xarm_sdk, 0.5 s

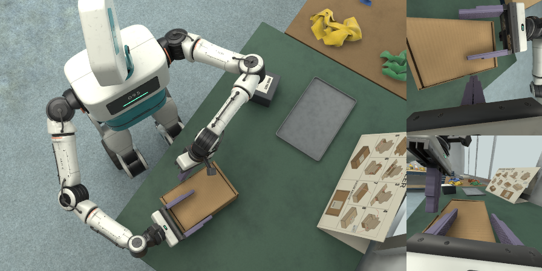R 573 -4 889, -4 97 -22, 100 3 -8, 100. L 451 -2 903, 1 -43 -90, 3 -90 43, 0. Base. Camera 793 -111 2346, -28 17 -94, 54 84 -1
right.set_servo_cartesian([572.6, -3.8, 889.4, -161.2, -76.4, 73.2])
right.set_gripper_position(662)
left.set_servo_cartesian([451.2, -1.8, 902.5, 154.8, 0.1, 1.7])
left.set_gripper_position(0)
base.move(0.0, 0.0, 0.0)

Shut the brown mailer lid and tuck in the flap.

right.set_servo_cartesian([569.1, -5.5, 908.2, -160.4, -68.8, 67.7])
left.set_servo_cartesian([447.0, 2.9, 935.8, 158.7, -3.3, 1.9])
left.set_gripper_position(33)
